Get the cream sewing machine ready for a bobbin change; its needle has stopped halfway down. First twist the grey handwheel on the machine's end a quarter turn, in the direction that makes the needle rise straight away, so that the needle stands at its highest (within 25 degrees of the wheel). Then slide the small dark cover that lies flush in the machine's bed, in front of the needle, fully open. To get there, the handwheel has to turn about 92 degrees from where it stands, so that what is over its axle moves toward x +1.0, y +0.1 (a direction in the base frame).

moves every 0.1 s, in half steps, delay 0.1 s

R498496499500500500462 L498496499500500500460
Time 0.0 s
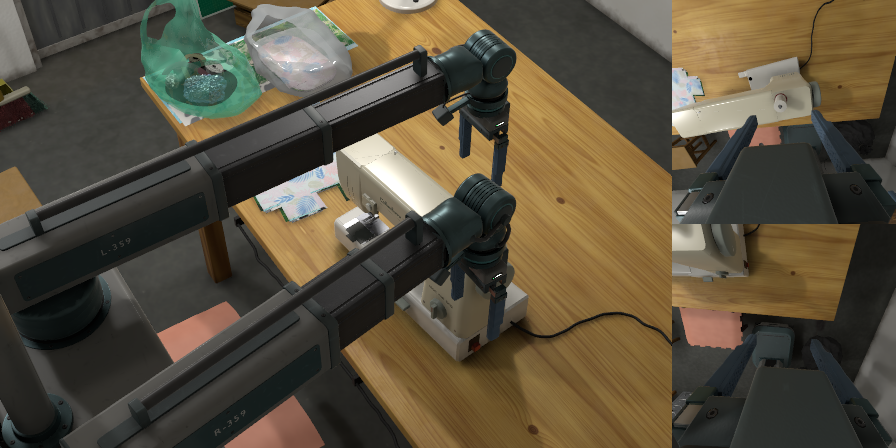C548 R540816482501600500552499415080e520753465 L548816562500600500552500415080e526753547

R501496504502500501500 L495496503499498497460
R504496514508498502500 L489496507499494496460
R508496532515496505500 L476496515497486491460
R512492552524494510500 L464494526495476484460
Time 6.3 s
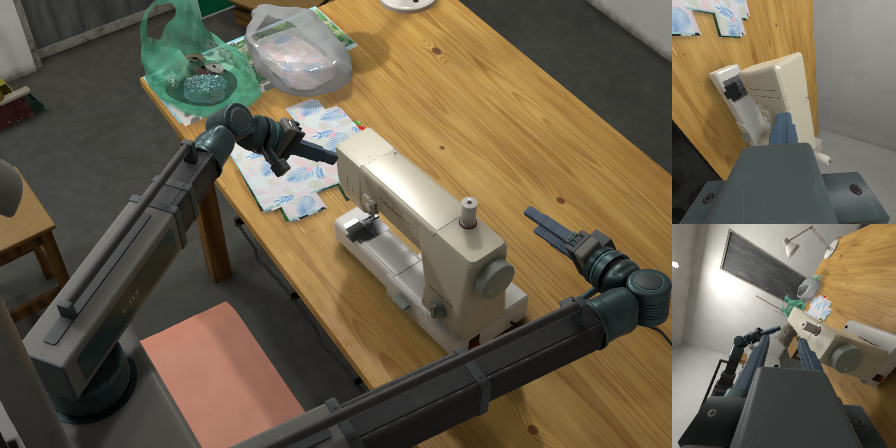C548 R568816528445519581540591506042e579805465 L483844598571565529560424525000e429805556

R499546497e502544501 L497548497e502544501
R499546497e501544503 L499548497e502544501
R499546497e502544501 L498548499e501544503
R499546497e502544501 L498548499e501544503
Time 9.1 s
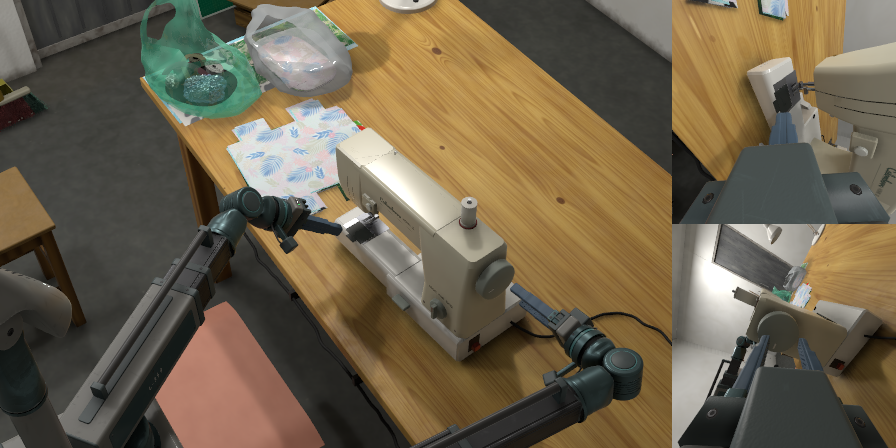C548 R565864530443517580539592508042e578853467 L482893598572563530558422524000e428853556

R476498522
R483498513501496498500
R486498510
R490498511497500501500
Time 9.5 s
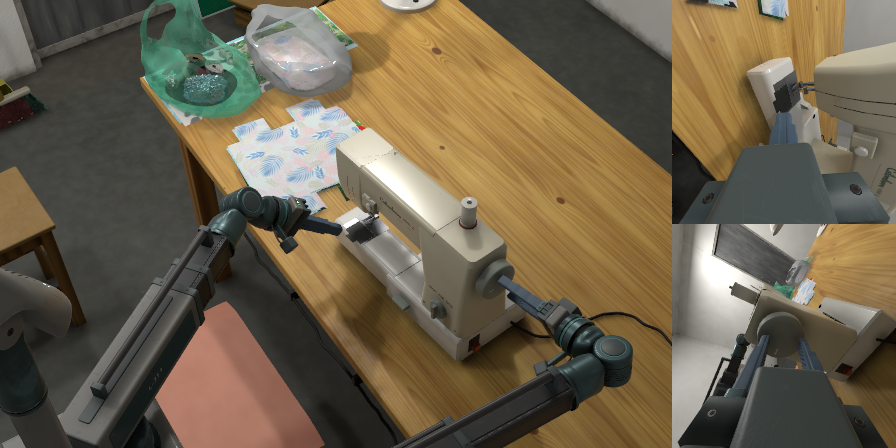C548 R560865535440517578540591510042e575853473 L482893598572563530558422524000e428853556

R494498506492502510500
R494496504482506522500
R495496503467510544500
R495496503452514562500 L498498499
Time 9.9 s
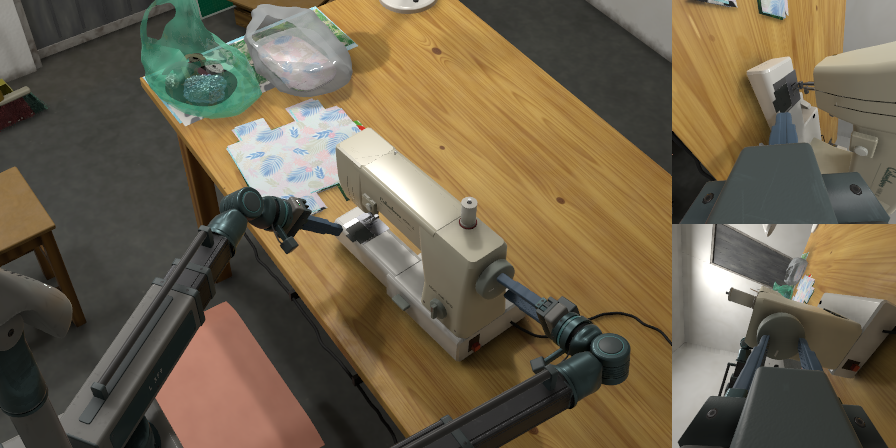C548 R560865536440517578523597496041e575853474 L482893598572563530558422524000e428853556

R496496505446516571500
R496496505445516573500
R496496505445516573500
R494496504444516574500
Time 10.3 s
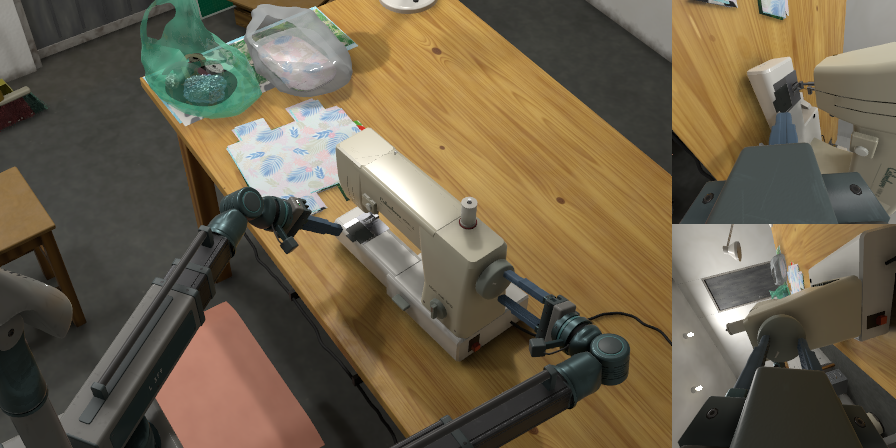C548 R560865536440518578471586458041e575853474 L482893598572563530558422524000e428853556

R494494506444516574500
R494494506447514571500
R494496506459512554500
R496496507474508534500
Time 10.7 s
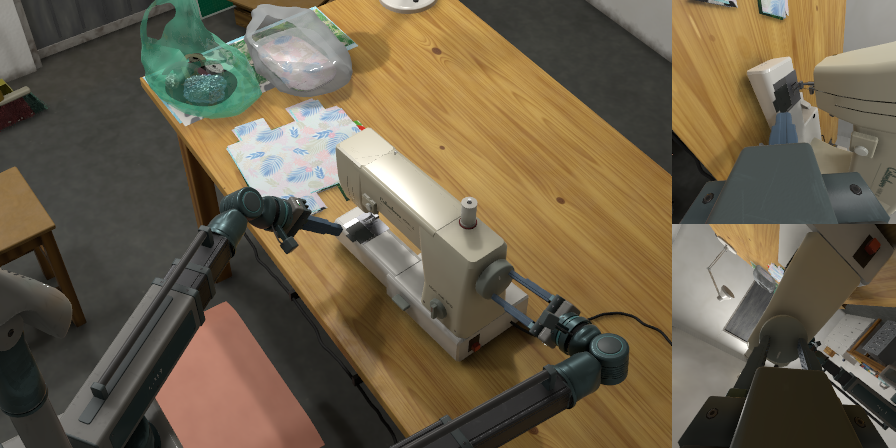C548 R560865536440518578433543439041e574853474 L482893598572563530558422524000e428853556

R496496507488504517500
R496496507
hold
hold
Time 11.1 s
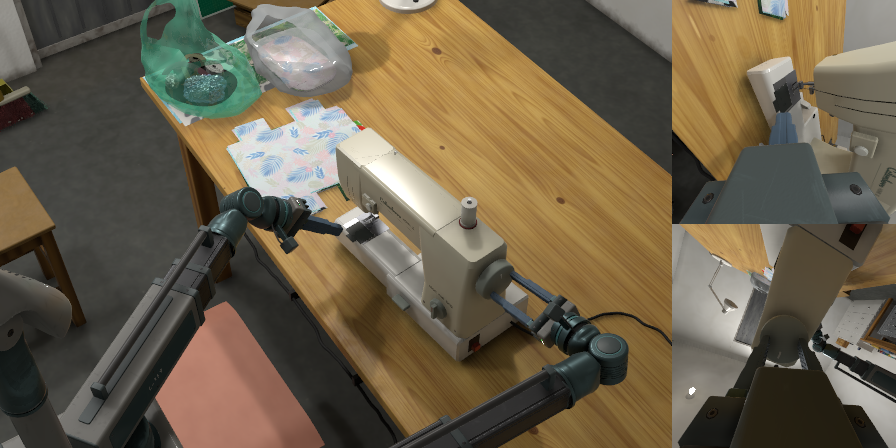C548 R560865536441518578429534439041e574853474 L483893598572563530558422524000e428853556

R499496502 L502502501499500502500
R503496499 L508506502499500504500
R512498489500502500500 L515510505498500508500
R523498476500504500538 L521514507495502509500
R536496459500508500500 L521516507494502511500
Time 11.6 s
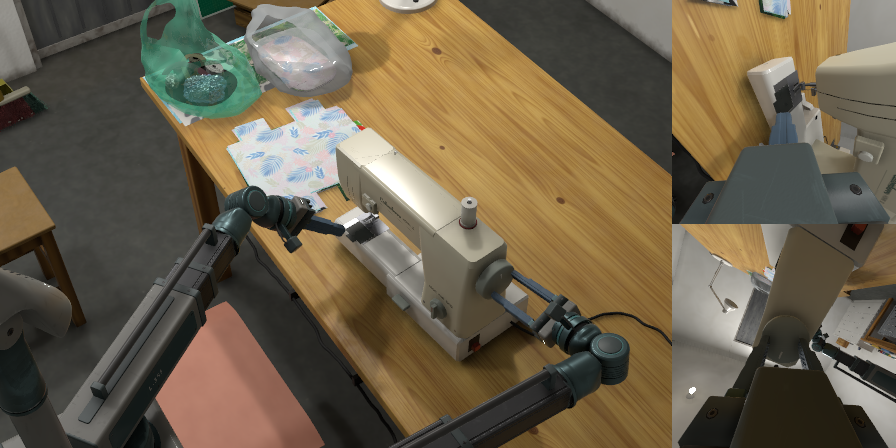C548 R562865535441518579428534439042e576853471 L485895599569566529561425525000e432853558

R545496453500510500500 L519514506497500510500
R539496458500508500500 L511508504498500508500
R526496473500504500500 L508504501
R511496487 L502500501499500502500
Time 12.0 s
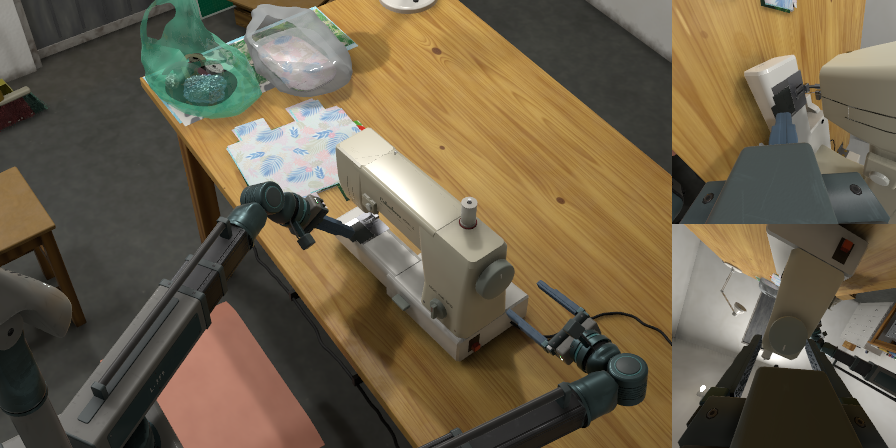C548 R570865526446518582425534443079e581853463 L489898601565571526566430527000e437853561

hold
L498498499
hold
R501498498
L502500501499500502500
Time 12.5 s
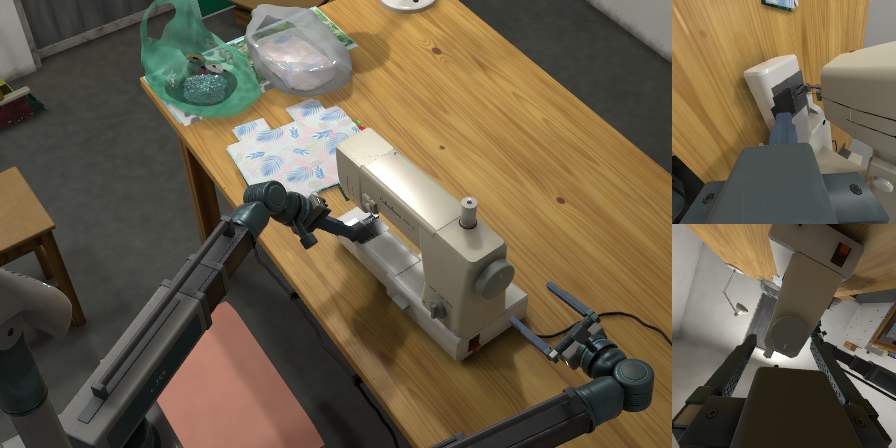C548 R571865525446518582425534444080e581853462 L489899601564572526566430527000e438853561

L504504501499498504500
R498496499 L505504504498498506500
L503504505498500506500
L503504505
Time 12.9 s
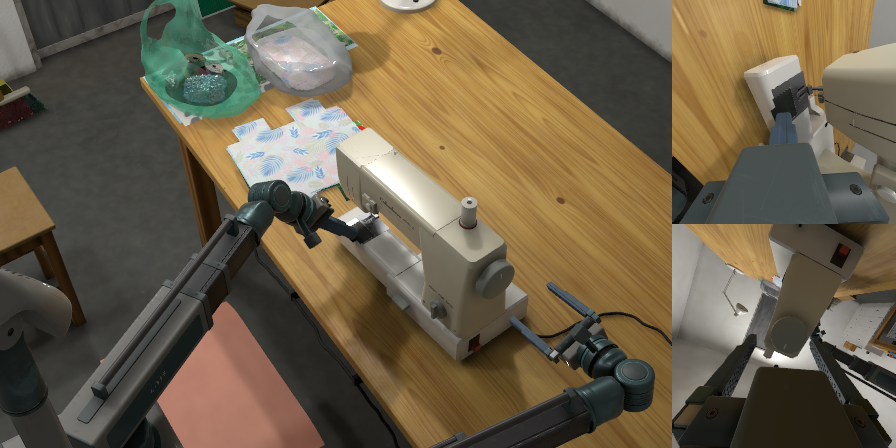C548 R571865525446518582425534444080e581853462 L490900602562574526569433529000e440853562

L503504505499500504500
L503504505498500506500
L499496497501500498500
hold
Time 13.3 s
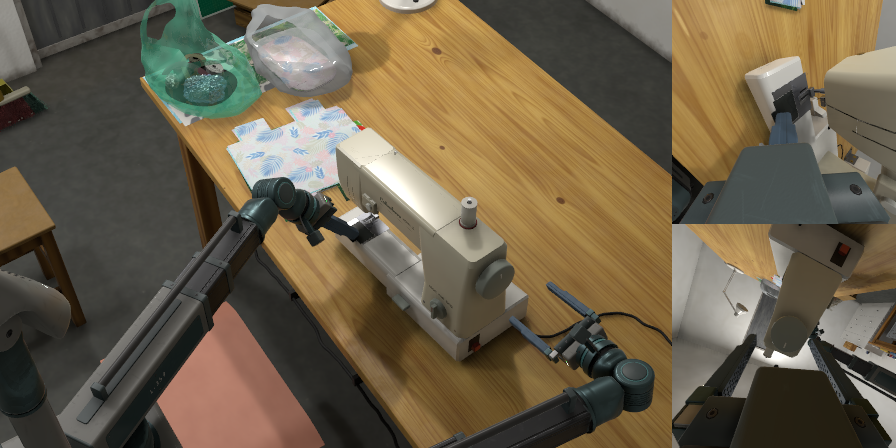C548 R571865525446518582425534444080e581853462 L490901602561576525570434529000e441853564

hold
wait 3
L498500499499500502500
L498502499499500504500
L495502496499500504500
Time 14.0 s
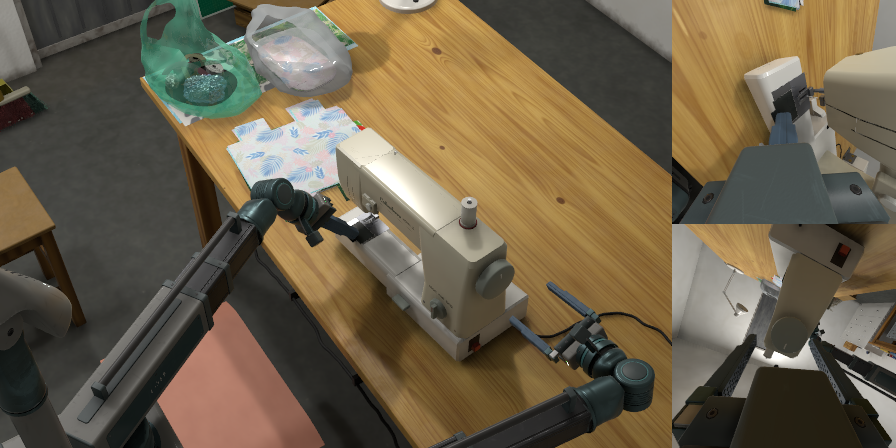C548 R571865525446518582425534444080e581853462 L490901602561575525570434529000e441853563

L488502492
L482500486
L480500485
L478500482
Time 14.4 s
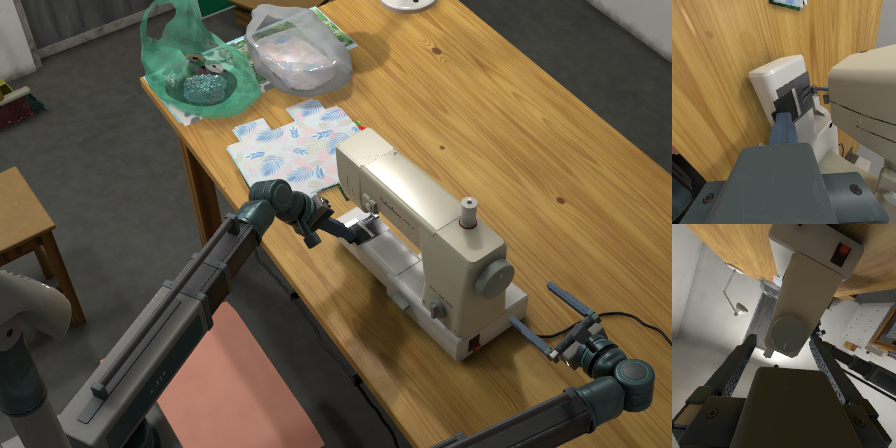C548 R571865525446518582425534444080e581853463 L488901600560576525570435529000e439853561

L476500482500500500500
L478498484
L483498488
L490500492
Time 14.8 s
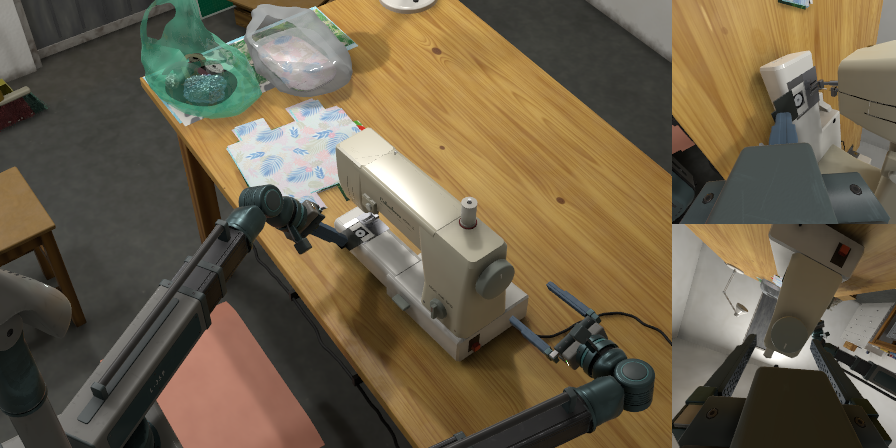C548 R571865525446518582425534444080e581853463 L484901597561576525570434529000e435853558

hold
hold
L492492493501502496500
L488480492504502489540
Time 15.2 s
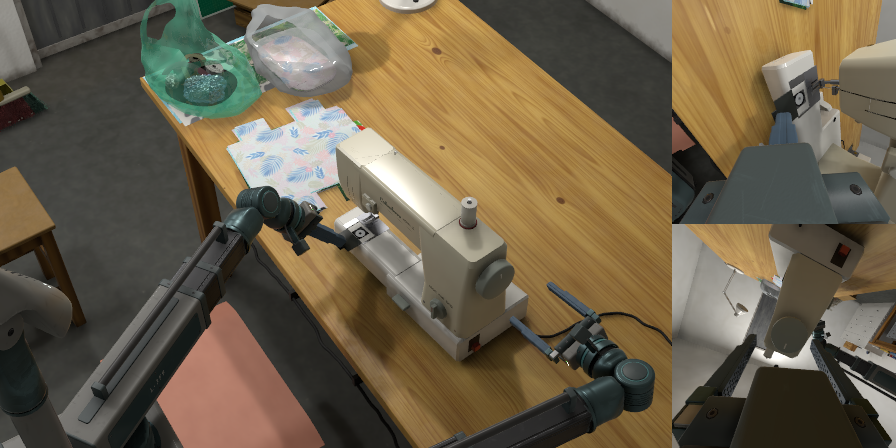C548 R571865525446518582425534444080e581853462 L483900597562575525569433528000e434853557

L482460486509500478540
L473444479512500470540
L464436474513500466540
L461436472512500468540
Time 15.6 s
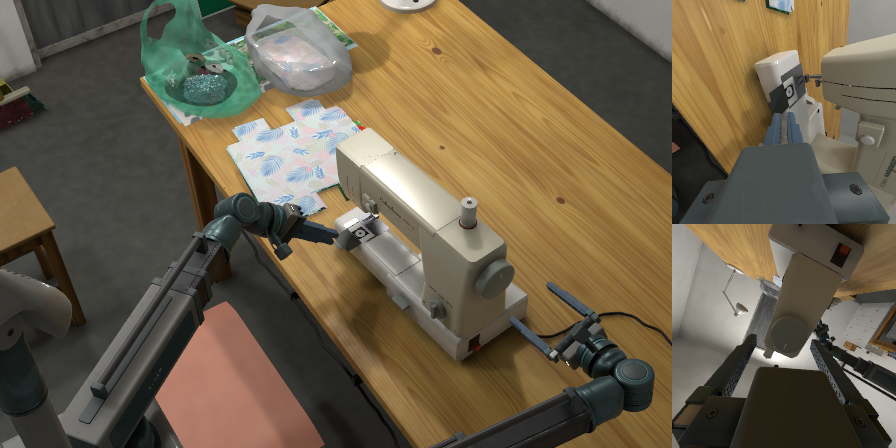C548 R571865525446518582425534444080e581853462 L478891593575559530554419522022e422853549

L468450477510500476540
L478466482507500485540
L490482492504500493529
hold
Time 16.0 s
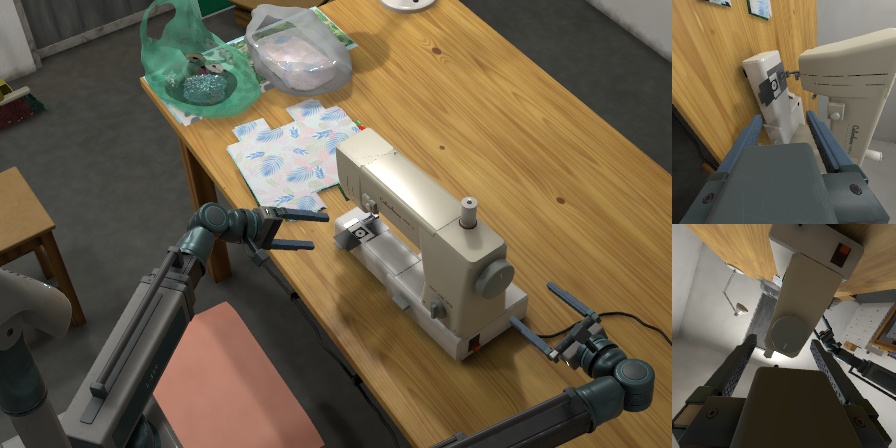C548 R571865525446518582425534444080e581853462 L473883589581547533544412518079e415853543

L498496499
hold
L499496497
hold
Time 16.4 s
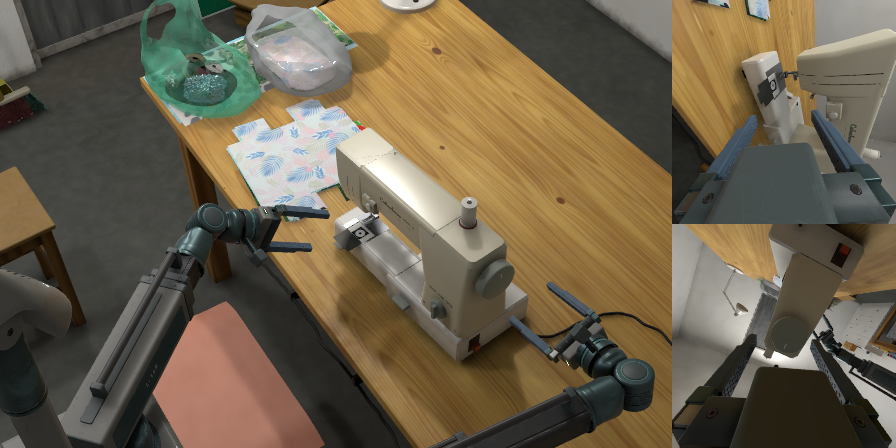C548 R571865525446518582425534444080e581853462 L473883589581547534544412518080e414853543

hold
hold
hold
hold
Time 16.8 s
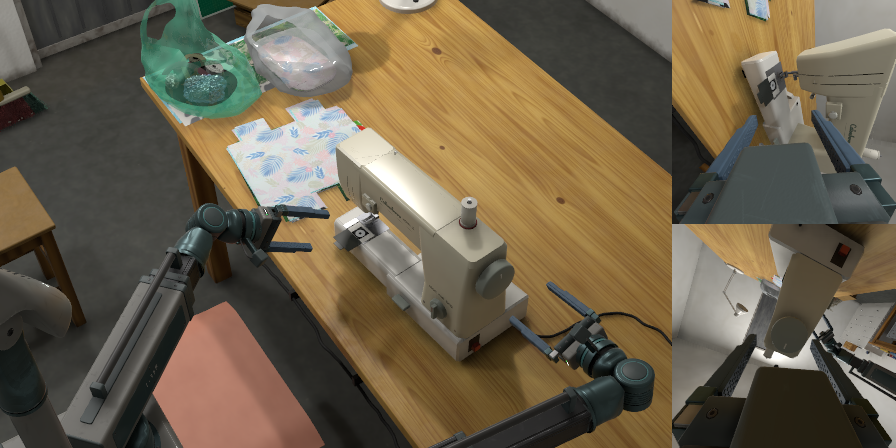C548 R571865525446518582425534444080e581853463 L473883589582547534544412518080e414853543

done
